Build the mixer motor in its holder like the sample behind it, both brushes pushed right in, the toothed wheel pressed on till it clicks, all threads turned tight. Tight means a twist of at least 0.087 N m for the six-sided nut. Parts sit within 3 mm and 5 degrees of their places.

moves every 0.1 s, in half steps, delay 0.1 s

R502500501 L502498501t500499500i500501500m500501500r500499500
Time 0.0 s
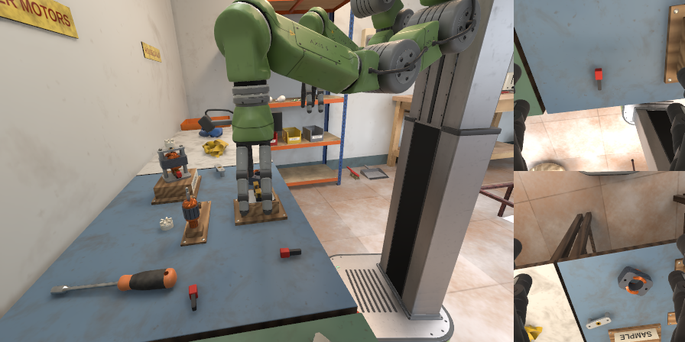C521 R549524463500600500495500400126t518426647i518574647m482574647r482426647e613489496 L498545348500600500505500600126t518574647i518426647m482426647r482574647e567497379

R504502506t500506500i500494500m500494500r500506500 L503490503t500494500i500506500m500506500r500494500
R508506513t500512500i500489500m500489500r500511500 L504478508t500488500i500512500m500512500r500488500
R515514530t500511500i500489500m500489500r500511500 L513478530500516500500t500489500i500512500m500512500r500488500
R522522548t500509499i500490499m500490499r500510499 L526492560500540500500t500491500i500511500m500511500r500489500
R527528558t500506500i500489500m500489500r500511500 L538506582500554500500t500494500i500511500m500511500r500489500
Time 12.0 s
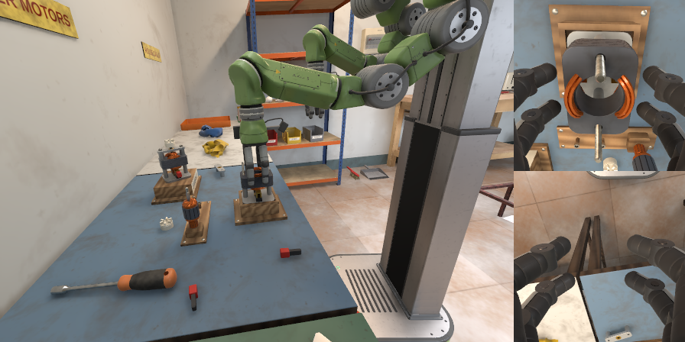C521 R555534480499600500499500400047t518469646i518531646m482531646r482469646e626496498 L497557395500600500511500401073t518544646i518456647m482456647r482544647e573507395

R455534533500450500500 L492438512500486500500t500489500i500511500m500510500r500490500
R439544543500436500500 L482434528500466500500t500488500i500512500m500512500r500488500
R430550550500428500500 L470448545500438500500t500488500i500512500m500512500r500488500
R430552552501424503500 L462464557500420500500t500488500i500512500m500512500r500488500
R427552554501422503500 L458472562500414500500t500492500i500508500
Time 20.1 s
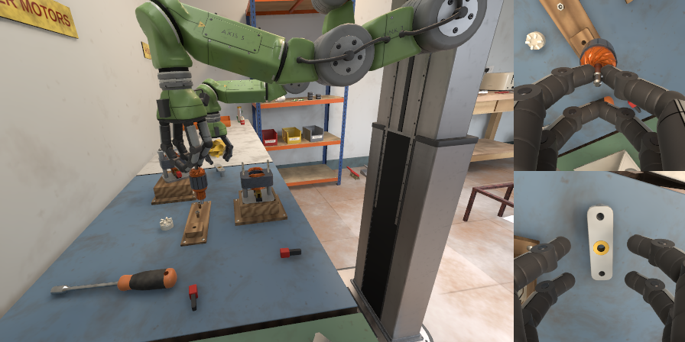C521 R459570471500600500593500538047t518469646i518532646m482532646r482468646e536501467 L468536366499600500590500456002t518507646i518489646m482495645r482505645e546491367

Re496502500 L593462524e576492506
L579464548
L563466569e547482509
L550470581e528490510
Re500502500 L540474582e517488511
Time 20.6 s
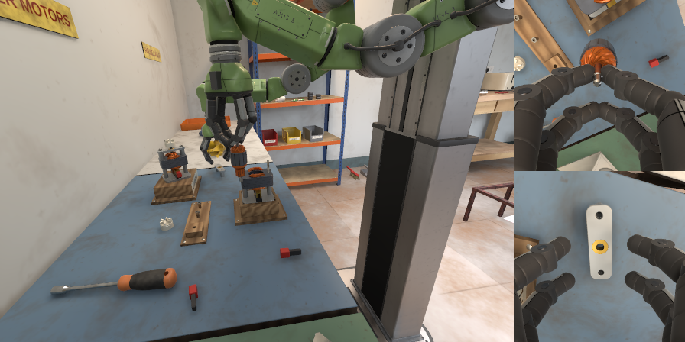C521 R459570471500600500593500538047t518469646i518532646m482532646r482468646e536501467 L489526377499600499590500456002t518507646i518489646m482495645r482505645e562489369

L531486570e511494508
L522502552e506502505
L514512530e504506502
Re497494501 L508516511
hold
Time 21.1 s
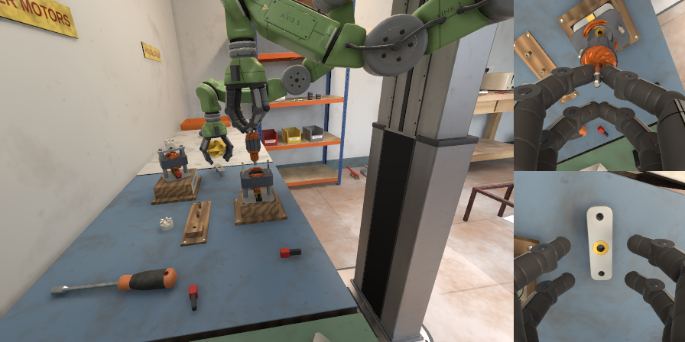C521 R459570471500600500593500538047t518469646i518532646m482532646r482468646e536501467 L495526391500600499590500456002t518507646i518489646m482495645r482505645e564490371

hold
L503498499
hold
hold
hold
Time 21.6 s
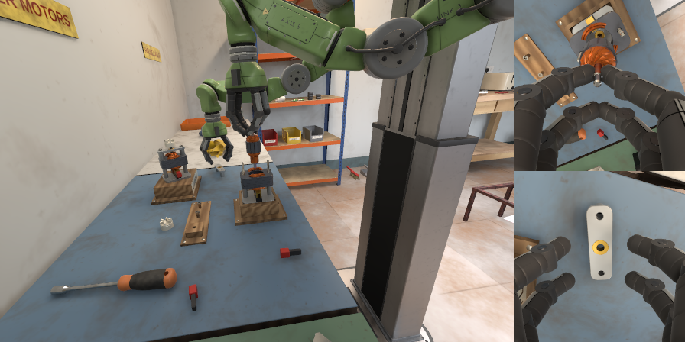C521 R459570471500600500593500538047t518469646i518532646m482532646r482468646e536501467 L495527391500600500590500456002t518507646i518489646m482495645r482505645e564490371

L504506500
L504516500
L504526500
L504538500e508520497
L504544500e511518497
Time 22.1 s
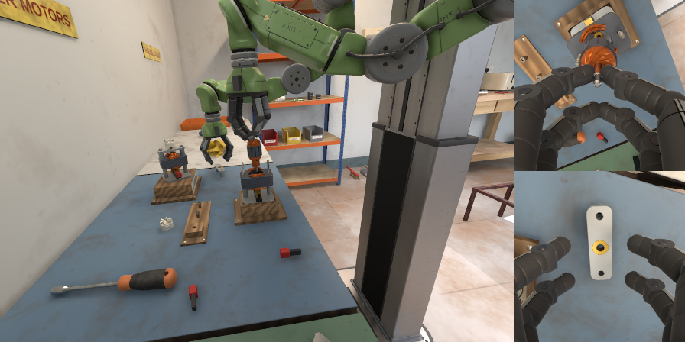C521 R459570471500600500593500538047t518469646i518532646m482532646r482468646e536501467 L495532391500600500590500456002t518507646i518489646m482495645r482505645e565494370

Re498502499 L503546499e511518497
Re498498499 L503534499e505516498
L503520499e505508498
Re497496501 L503508499e503504499
hold
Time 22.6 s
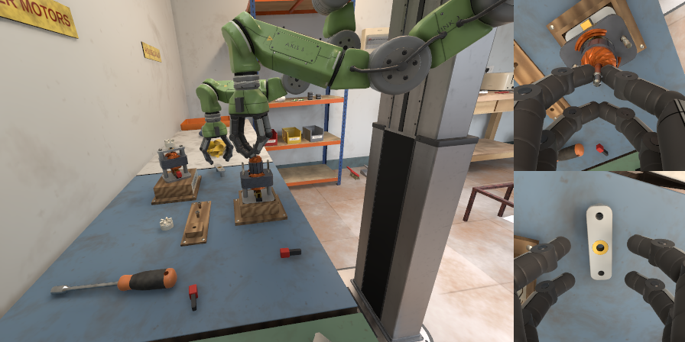C521 R459570471500600500593500538047t518469646i518532646m482532646r482468646e536501467 L495542391501600500590499456002t518507646i518489646m482495645r482505645e567497370

hold
hold
hold
L502498501
L502502501
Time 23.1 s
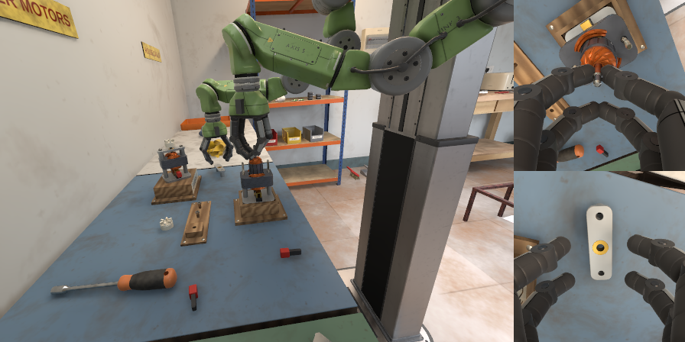C521 R459570471500600500593500538047t518469646i518532646m482532646r482468646e536501467 L495542391500600500590500456002t518507646i518489646m482495645r482505645e567498370

L503508499
L503510499
L503510499
L503508499
L503508499
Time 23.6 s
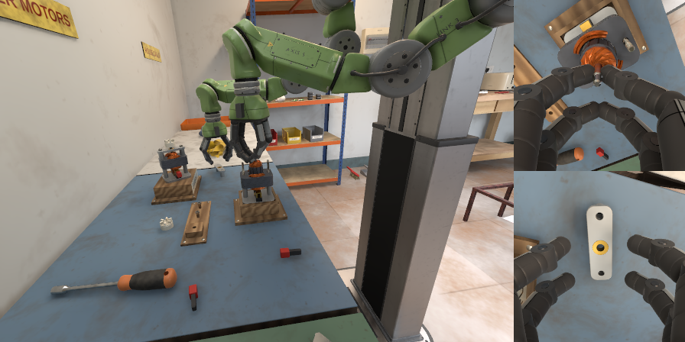C521 R459570471500600500593500538047t518469646i518532646m482532646r482468646e536501467 L495545391501600500590499456002t518507646i518489646m482495645r482505645e567499370

L503506499
L502504501
L502502501
L503502499
L503502499
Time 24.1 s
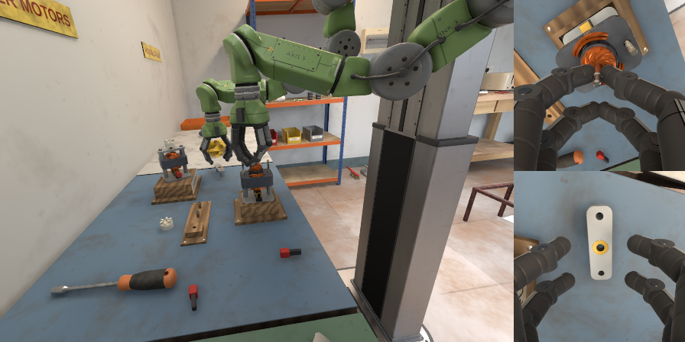C521 R459570471500600500593500538047t518469646i518532646m482532646r482468646e536501467 L495546391500600500590500456002t518507646i518489646m482495645r482505645e567500370

hold
hold
L502490501
L503480499
L503466499
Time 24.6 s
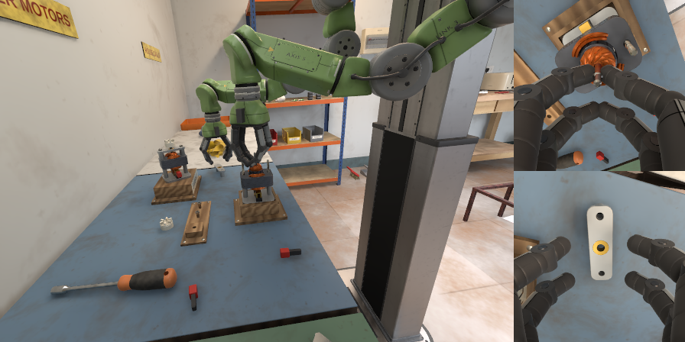C521 R459570471500600500593500538047t518469646i518532646m482532646r482468646e536501467 L495545391500600500590500456002t518507646i518489646m482495645r482505645e568499370

L503452499
L503444499
L503442499
L502444501
L502448501e492474503
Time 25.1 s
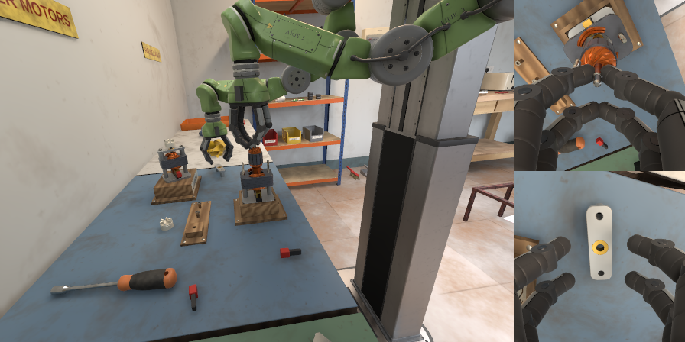C521 R459570471500600500593500538047t518469646i518532646m482532646r482468646e536501467 L495532391500600500590500456002t518507646i518489646m482495645r482505645e566491370

L503462499e492486503
L501476498e493492501
L501488498
L503494499
hold
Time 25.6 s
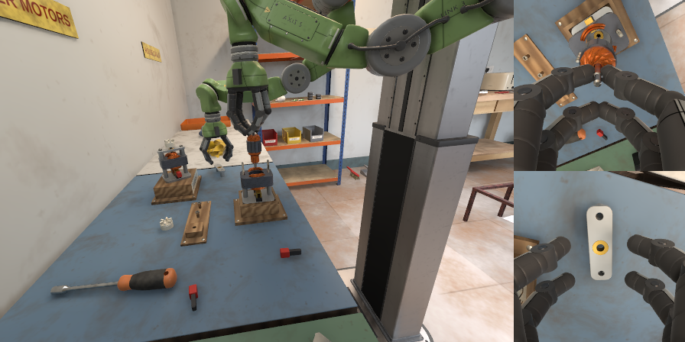C521 R459570471500600500593500538047t518469646i518532646m482532646r482468646e536500467 L495526391500600500590500456002t518507646i518489646m482495645r482505645e565489371

hold
hold
hold
hold
hold
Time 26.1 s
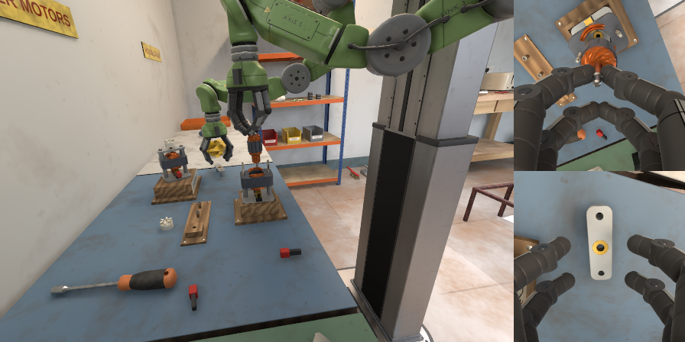C521 R459570471500600500593500538047t518469646i518532646m482532646r482468646e536500467 L495526391500600500590500456002t518507646i518489646m482495645r482505645e565489371

L503498499
hold
hold
hold
L502504501502500501500
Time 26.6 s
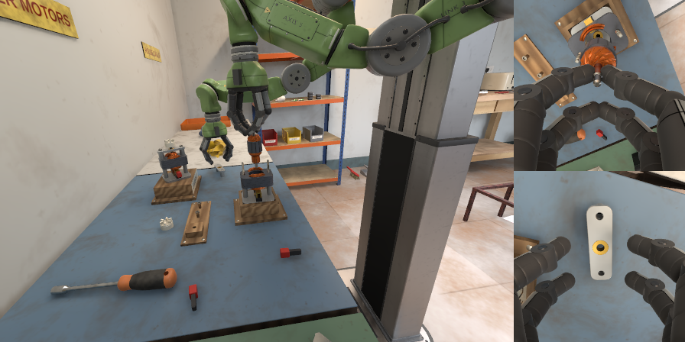C521 R459570471500600500593500538047t518469646i518532646m482532646r482468646e536500467 L495527391500600500590500456002t518507646i518489646m482495645r482505645e565489371

L502514501
L501528498
L501538498
L502544501501500503500
L504544500e510522498
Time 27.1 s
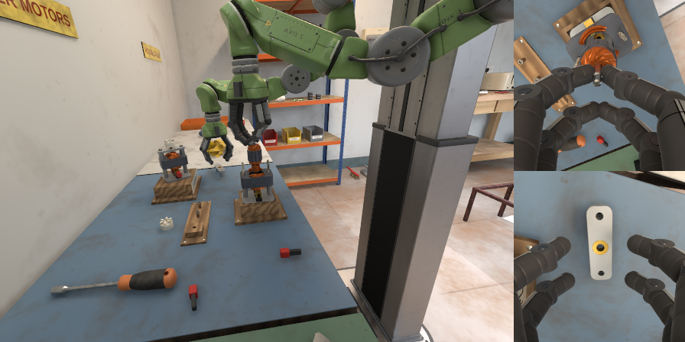C521 R459570471500600500593500538047t518469646i518532646m482532646r482468646e536500467 L495535391500600500590500456002t518507646i518489646m482495645r482505645e566496370

L503534499
L503520499500500500500
L502508501
hold
L503496499
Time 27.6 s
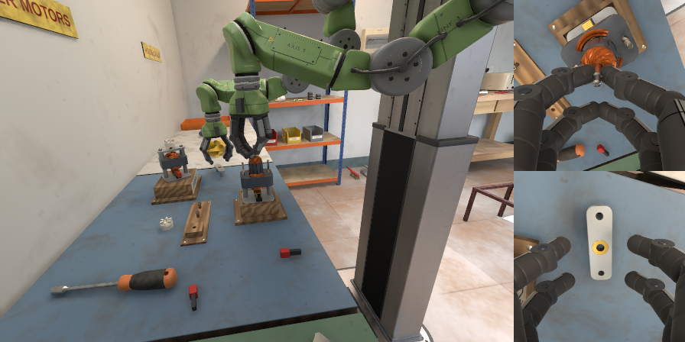C521 R459570471500600500593500538047t518469646i518532646m482532646r482468646e536500467 L495541391499600500590501456002t518507646i518489646m482495645r482505645e567498370

hold
hold
L504500500499500502500
L505502498
L504506497
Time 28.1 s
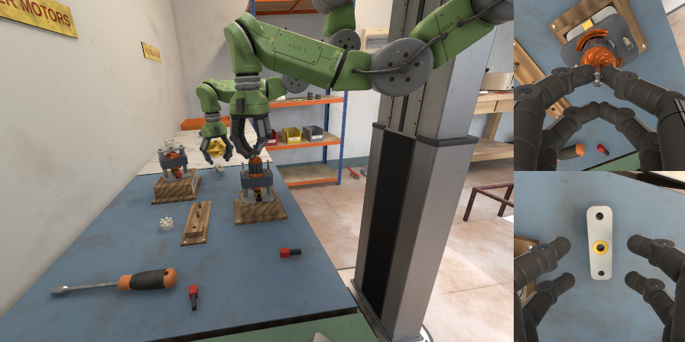C521 R459570471500600500593500538047t518469646i518532646m482532646r482468646e536500467 L495542391499600500590501456002t518507646i518489646m482495645r482505645e568498370

L503508499
L502510501
L503510499
L503508499
L503506499
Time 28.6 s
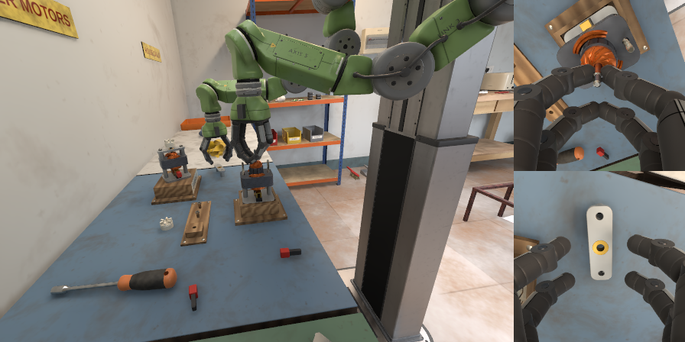C521 R459570471500600500593500538047t518469646i518532646m482532646r482468646e536500467 L495545391499600500590501456002t518507646i518489646m482495645r482505645e568500370

L502506501
L502506501
L503504499
hold
L503498499
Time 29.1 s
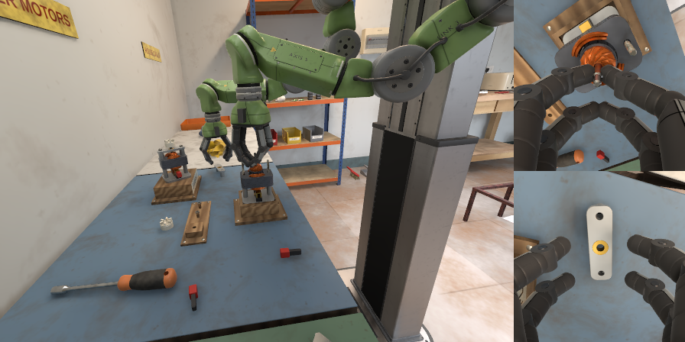C521 R459570471500600500593500538047t518469646i518532646m482532646r482468646e536500467 L495547391499600500590501456002t518507646i518489646m482495645r482505645e569501370

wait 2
L503502499
L503506499
L503508499
L502508501t500484492i500524488m500521488r500479488
Lt500494498i500509497m500508497r500492497
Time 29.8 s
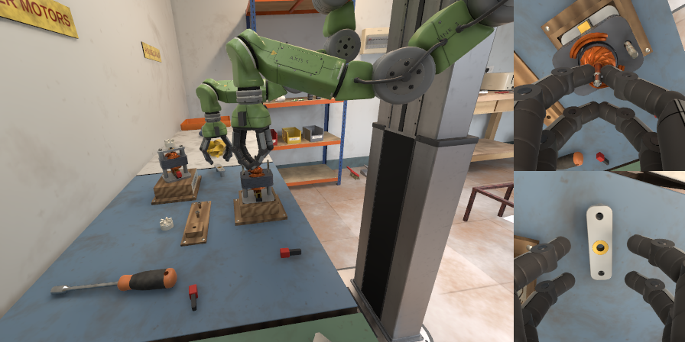C521 R459570471500600500593500538047t518469646i518532646m482532646r482468646e536500467 L495549391499600500590501456002t518507646i518489646m482495645r482505645e569502369

Lt500501500i500499500m500499500r500501500
L503496499i500499500
Lt500501499i500498499m500499499r500501499
Lt500502499i500498499m500498499r500502499
L503500499t500506500i500495500m500493500r500506500
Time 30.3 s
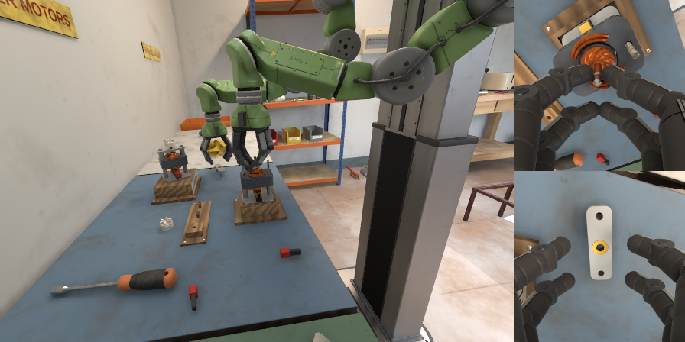C521 R459570471500600500593500538047t518469646i518532646m482532646r482468646e536500467 L495549391499600500590501456008t518510646i518486646m482492645r482508645e569502369

Lt500511500i500490500m500488501r500512501
Li500493500m500489501r500511501
Lt500506500i500496500m500492501r500508501
R503502499 L503496499
R502512501 L503484499499500502500t500501501
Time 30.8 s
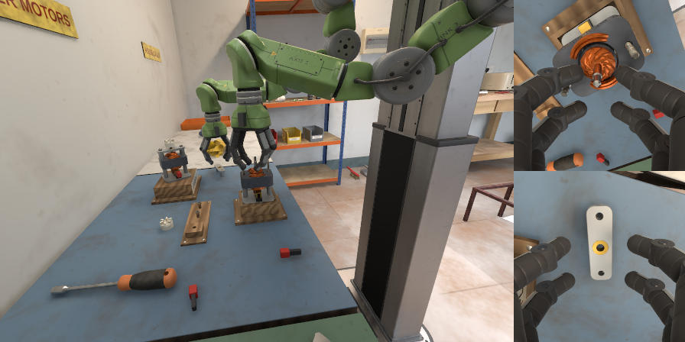C521 R459571471500600500593500538047t518469646i518532646m482532646r482468646e536500467 L495549391499600500590501456027t518521646i518479646m482480646r482520646e569502369

R504522502 L502470496499502502500m500501500r500499500
R504530502 L496456486500512500500t500496499i500507498m500507498r500493498
R504534502t500503500i500497500m500497500r500503500 L488456471500528500500t500499500i500501500m500499500r500501500
R502528501t500509500i500491500m500491500r500509500 L479490446500554500500m500498501
R500518500t500512500i500488500m500488500r500512500 L471526426500576500500r500504501
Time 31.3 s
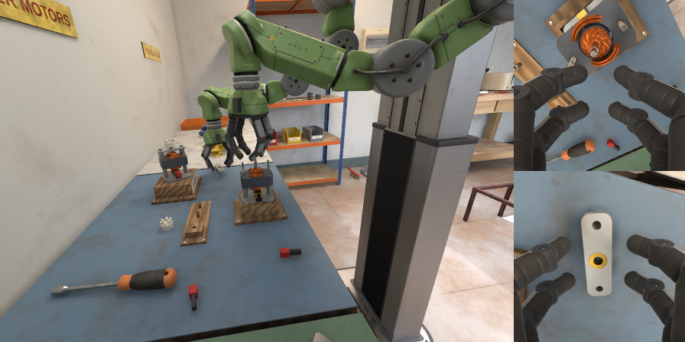C521 R459578471500600500593500538041t518472646i518529646m482529646r482471646e535503467 L493541385498600500578502437023t518520646i518481646m482481646r482519646e567499369

R501508498t500512500i500488500m500488500r500512500 L468542415500584500500
Rt500502499i500496499m500496499r500504499 L466544414499586502500
Rt500508497i500488496m500488496r500512496 L468544415497586501500
Rt500514494i500479491m500480491r500520491 L468544415497586501500
Rt500518493i500475490m500476490r500525490 L468544415499586502500
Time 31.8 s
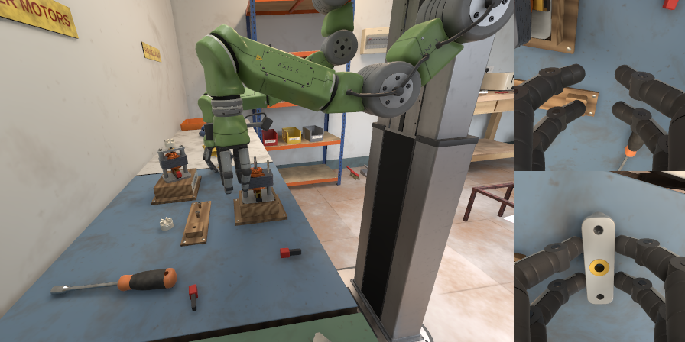C521 R459579471500600500593500538021t518482646i518519646m482519645r482481646e535503467 L483553362499600502509502400025t518520647i518480646m482480647r482520646e559508366

L466544414498586504500
Ri500477490r500523490 L466544414496586503500
L466544414496586503500
L468544415497586501500
L467544417497586501500
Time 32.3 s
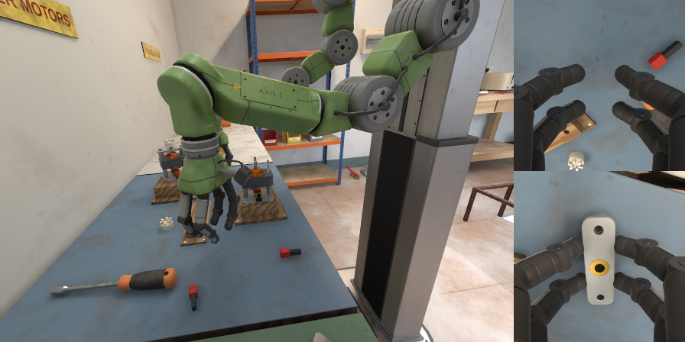C521 R459579471500600500593500538020t518482646i518518646m482518645r482482645e535503467 L474565339500600502435502424025t518520647i518480646m482480647r482520646e547512359

L468542420496582503500
L472538429496572503500
L480526449499554502500
L489514469499534502500
L496506486
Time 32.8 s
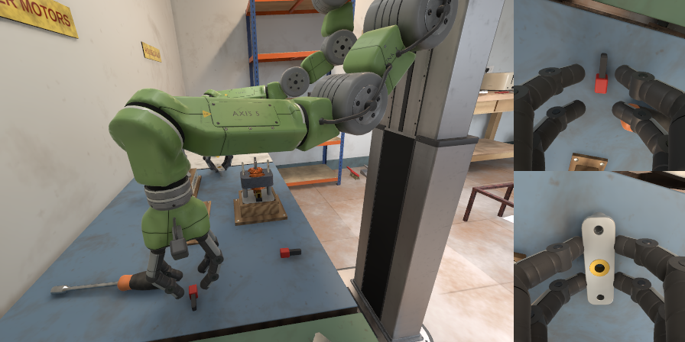C521 R459579471500600500593500538020t518482646i518518646m482518645r482482645e535503467 L467574323501600502404501472025t518520647i518480646m482480647r482520646e538510352

L501502498497504501500
L502498501
L502498501499500502500
hold
hold
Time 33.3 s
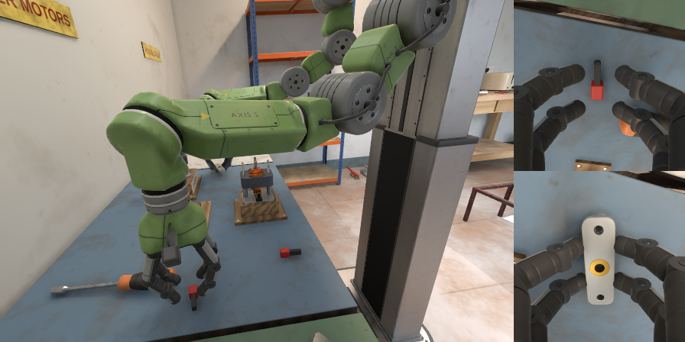C521 R459579471500600500593500538020t518482646i518518646m482518645r482482645e535503467 L467575322500600501403500474025t518520647i518480646m482480647r482520646e538510352

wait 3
R504498502
hold
hold
R503496499
R503484499
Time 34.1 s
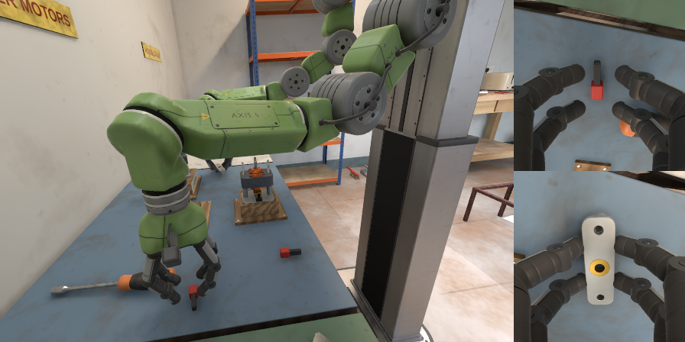C521 R460579471500600500593500538020t518482646i518518646m482518645r482482645e536503467 L467575322500600501403500474025t518520647i518480646m482480647r482520646e538510352

R504470497500498500500
R513452480500490500500
R526442459500478500500
R538444441500466500500
R546452425500460500500
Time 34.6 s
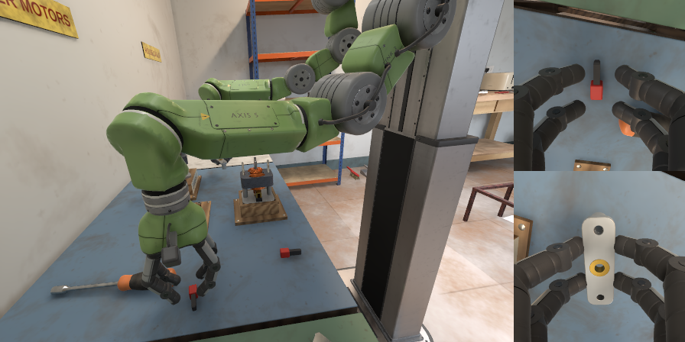C521 R464567463499600500586500551020t518482646i518518646m482518645r482482645e542500465 L467575322500600501403500474025t518520647i518480646m482480647r482520646e538510352

R550458418498456499500
R548460417499456497500
R547460419499456497500
R549460420498454499500
R549460420498456499500
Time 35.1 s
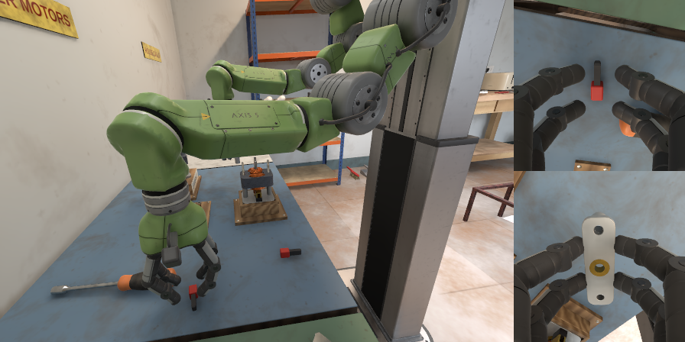C521 R477556441499600500558500581020t518482646i518518646m482518645r482482645e551497462 L467575322500600501403500474025t518520647i518480646m482480647r482520646e538510352

R550460418498456499500
R550458418498456499500
R549458420499456497500
R549460420501456498500e498488486
R547460419498456499500e496496482
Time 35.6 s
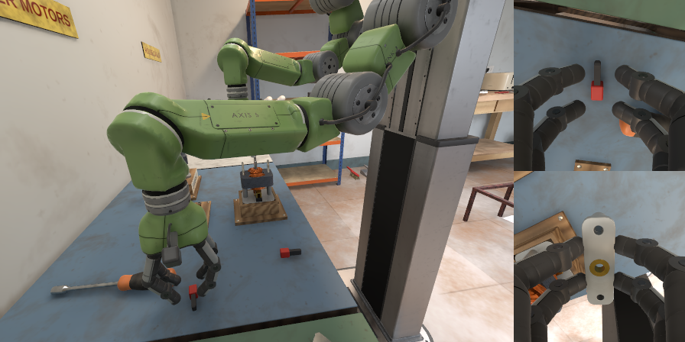C521 R490545419500600501520499598020t518482646i518518646m482518645r482482645e555493459 L467575322500600501403500474025t518520647i518480646m482480647r482520646e538510352

R545462422498458499500e492496480
R542464429498462499500e491490477
R533472450498472499500e493488483
R520482470498482499500e493496487
R511492488e495502493
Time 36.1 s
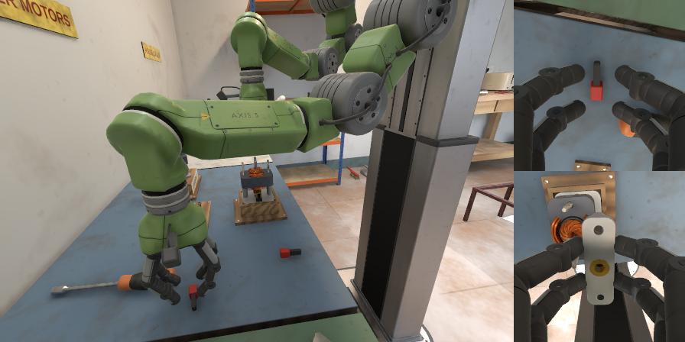C521 R499537402500600500490500600020t518482646i518518646m482518645r482482645e554491455 L467575322500600501403500474025t518520647i518480646m482480647r482520646e538510352

Re497502496
hold
R501498503500500500500
hold
R502500501
R498502495
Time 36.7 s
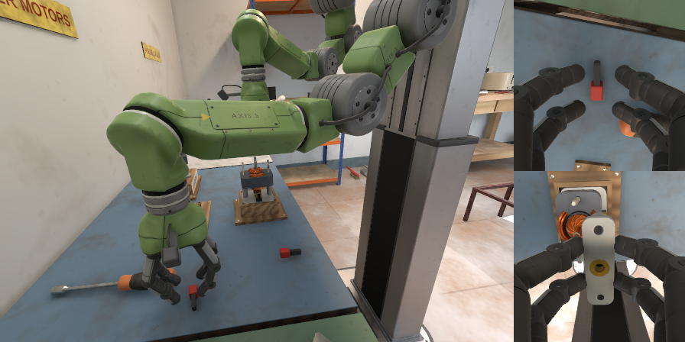C521 R499537402500600500489500599020t518482646i518518646m482518645r482482645e553491454 L467575322500600501403500474025t518520647i518480646m482480647r482520646e538511352

R494502486498498499500
R491504475
R489508469
R493516478499500502500
R499522493
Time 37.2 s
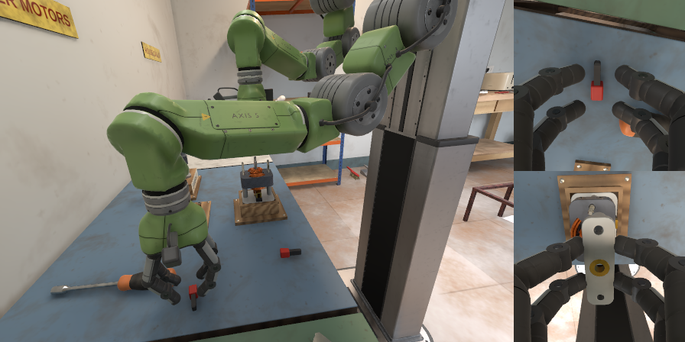C521 R497539396501600500488500599020t518482646i518518646m482518645r482482645e549492450 L467575322500600501403500474025t518520647i518480646m482480647r482520646e538511352

R502520501
R503514504
R503512504
R503514504
R502520501
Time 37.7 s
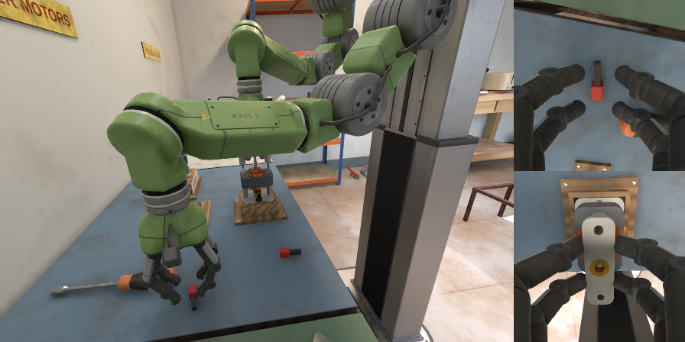C521 R497544395500600499489501599020t518482646i518518646m482518645r482482645e550495450 L467575322500600501403500474025t518520647i518480646m482480647r482520646e538511352

R502524501
R501522503
R501518503
R503514504
R503510504
